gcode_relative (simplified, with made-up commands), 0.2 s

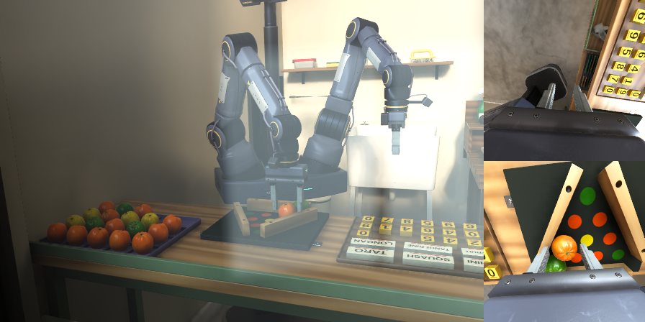R 459 -93 63, 0 0 -100, -54 -84 0, 61. L 374 282 182, 0 0 -100, 88 -47 0, 36. Base. Camera 1615 -421 443, -97 17 -20, 18 98 -5

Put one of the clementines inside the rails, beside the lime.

T1 G91 G1 X-0.1 Y-2.6 Z12.8 A0.0 B0.0 C0.0 S61.2
